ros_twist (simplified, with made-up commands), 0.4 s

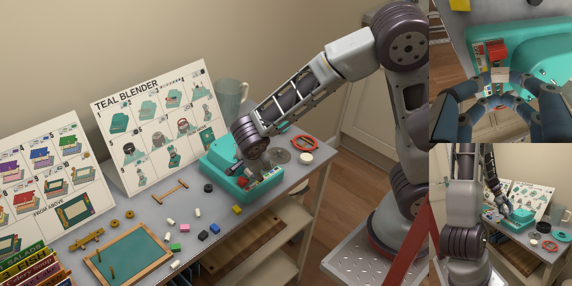R 701 174 106, 26 -45 -86, 96 0 29, 21, tips 18 -18 146, 18 18 147, -18 7 143, -18 -6 142. Base. Camera 139 881 924, 56 -54 -63, -68 -73 2

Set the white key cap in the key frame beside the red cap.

twist: {linear: {x: 0.000, y: 0.002, z: -0.019}, angular: {x: 0.17, y: -0.02, z: 0.00}}
gripper: {position: 0.006}
thumb: {thumb_x: 0.000, thumb_y: -0.007, thumb_z: 0.003}
index: {index_x: 0.000, index_y: 0.008, index_z: 0.006}
middle: {middle_x: 0.000, middle_y: 0.005, middle_z: 0.000}
ring: {ring_x: 0.000, ring_y: -0.003, ring_z: 0.003}
cmd_vel: {linear: {x: 0.000, y: 0.000}, angular: {z: 0.000}}
